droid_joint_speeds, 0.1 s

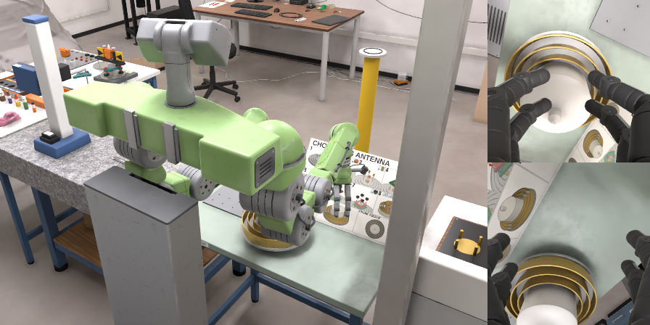R joints -10 32 39 32 134 129 -75, 641 -103 180, 0 0 -100, -79 -62 0, 122, tips 19 -69 147, 18 69 147, -18 69 147, -18 -69 147. L joints -4 0 66 48 62 -150 -91, 546 168 200, 0 -1 -100, 92 39 0, 39, tips 18 27 146, 18 -28 147, -18 -27 147, -18 27 147. Torso joints 838. Base. Camera -641 -668 1139, 69 52 -50, 59 -81 -2

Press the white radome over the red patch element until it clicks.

[0.00, 0.04, -0.05, 0.04, -0.04, 0.06, -0.04, 0.03, 0.000, 0.000, 0.000, 0.000, 0.000, 0.000, 0.000, 0.000, 0.000, 0.000, 0.000, 0.000, 0.50, -0.15, 0.14, 0.04, 0.07, -0.08, -0.43, 0.69, 0.000, 0.000, 0.000, 0.000, 0.000, 0.000, 0.000, 0.000, 0.000, 0.000, 0.000, 0.000, -0.013, 0.000, 0.000, 0.00]
